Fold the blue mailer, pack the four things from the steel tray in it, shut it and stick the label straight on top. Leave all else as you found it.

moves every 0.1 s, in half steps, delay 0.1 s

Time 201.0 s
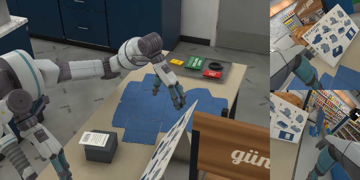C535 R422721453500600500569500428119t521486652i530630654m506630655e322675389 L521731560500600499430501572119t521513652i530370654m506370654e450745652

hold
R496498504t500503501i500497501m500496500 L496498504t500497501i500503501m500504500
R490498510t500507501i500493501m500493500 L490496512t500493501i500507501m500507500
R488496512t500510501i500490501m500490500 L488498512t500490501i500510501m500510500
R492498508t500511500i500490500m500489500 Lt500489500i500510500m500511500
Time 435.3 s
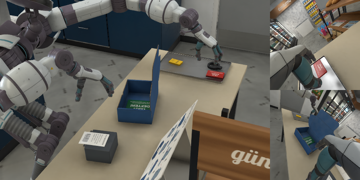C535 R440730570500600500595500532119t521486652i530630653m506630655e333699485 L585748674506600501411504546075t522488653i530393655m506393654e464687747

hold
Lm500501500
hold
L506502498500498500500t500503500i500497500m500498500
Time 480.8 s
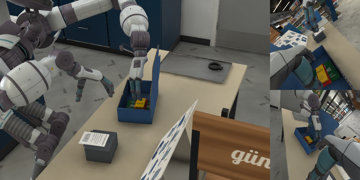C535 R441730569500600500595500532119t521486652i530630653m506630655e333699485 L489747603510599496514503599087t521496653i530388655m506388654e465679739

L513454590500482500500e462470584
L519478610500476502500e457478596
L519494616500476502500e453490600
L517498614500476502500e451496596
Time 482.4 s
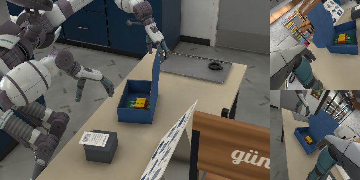C535 R441730569500600500595500532119t521486652i530630653m506630655e333699485 L517738673508600502437503578088t521496653i530388655m506388654e436676789

L572500530500460502500e520516484
L574500530498460500500e520506480
L576500528498460500500
L582504528500458500500
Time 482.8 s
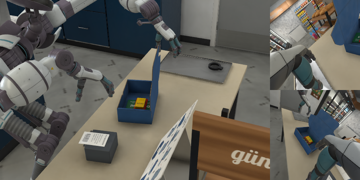C535 R441730569500600500595500532119t521486652i530630653m506630655e333699485 L532738680506600503418503557088t521496653i530388655m506388654e439677787

L590510525500458500500
L602518523500462498500e538496450
L610526519500466498500
L612528515500468498500
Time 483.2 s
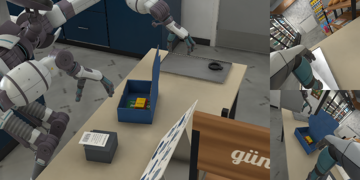C535 R441730569500600500595500532119t521486652i530630653m506630655e333699485 L550740685503600503405502532088t521496653i530388655m506388654e445676779

L612530515500468498500e550512428
L612530515500468498500
L612530513500470496500
L612532511500470496500e553532408
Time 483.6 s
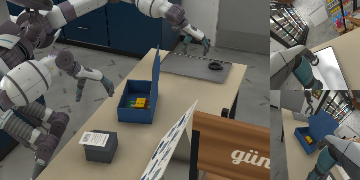C535 R441730569500600500595500532119t521486652i530630653m506630655e333699485 L573746689502600502401501510088t521496653i530388655m506388654e454679765

L614532513502470496500e549534398
L612530513502470498500e549540384
L604528511500472498500e545548378
L570518506500482496500e529532412
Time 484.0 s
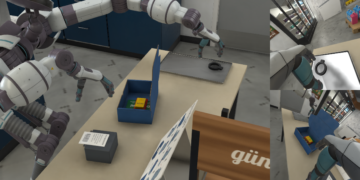C535 R441730569500600500595500532119t521486652i530630653m506630655e333700485 L595752693501600502401501490088t521496653i530388655m506388654e465686745

hold
hold
hold
L502500498
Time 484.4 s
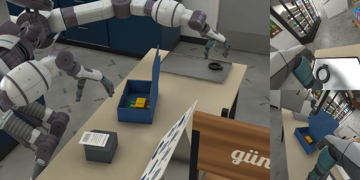C535 R440730569500600500595500532119t521486652i530630653m506630655e333699485 L601754693502600502401502484088t521496653i530388655m506388654e468691734

hold
hold
hold
L498530494496496500500
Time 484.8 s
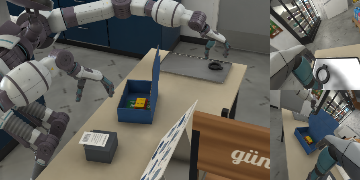C535 R441730569500600500595500532119t521486652i530630653m506630655e333699485 L601754693502600502401503484088t521496653i530388655m506388654e468691734

L496560490492492500500
L498570490
L502548496
L500534498
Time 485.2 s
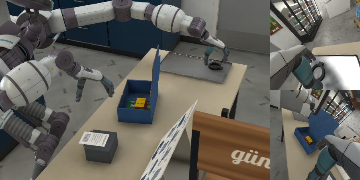C535 R441730569500600500595500532119t521486652i530630653m506630655e333699485 L601764691502600499402502481088t521496653i530388655m506388654e469695734

L498526500498498500500
L498516500
L500508500500500500500
hold
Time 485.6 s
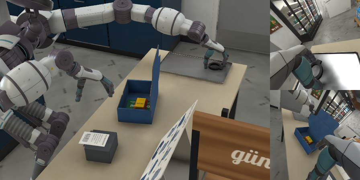C535 R441730569500600500595500532119t521486652i530630653m506630655e333699485 L601769691502600498402502480088t521496653i530388655m506388654e469698734

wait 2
Lt500496500i500503500m500504500
Lt500492500i500506500m500507500
Lt500489500i500509500m500510500
Lt500488500i500511500m500511500
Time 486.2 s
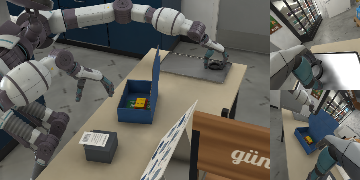C535 R441730569500600500595500532119t521486652i530630653m506630655e333699485 L601769691502600499402502480082t521494653i530391655m506392654e469698734

Lt500489500i500511500m500511500
Lt500497500i500505500m500501500
Lt500497500i500499500
Lt500492500i500501500m500501500
Lt501488499i500505499m500504499
